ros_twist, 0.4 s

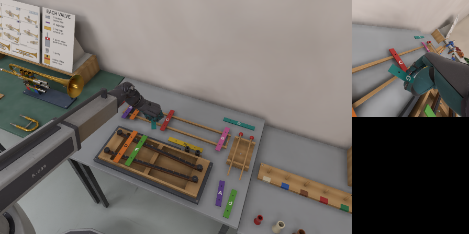R 763 127 71, -1 0 -100, 70 -72 -1, 18, tips 14 31 121, 23 63 123, 6 65 122, -8 28 65, -17 31 57. Base. Camera 263 -474 1000, 48 43 -76, 68 -74 1

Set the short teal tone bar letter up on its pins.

twist: {linear: {x: -0.062, y: -0.168, z: 0.018}, angular: {x: 0.01, y: 0.02, z: 1.64}}
gripper: {position: 0.003}
thumb: {thumb_x: 0.000, thumb_y: 0.000, thumb_z: 0.000}
index: {index_x: 0.000, index_y: 0.000, index_z: 0.000}
middle: {middle_x: 0.000, middle_y: 0.000, middle_z: 0.000}
ring: {ring_x: 0.000, ring_y: 0.000, ring_z: 0.000}
little: {little_x: 0.000, little_y: 0.000, little_z: 0.000}
cmd_vel: {linear: {x: 0.000, y: 0.000}, angular: {z: 0.000}}
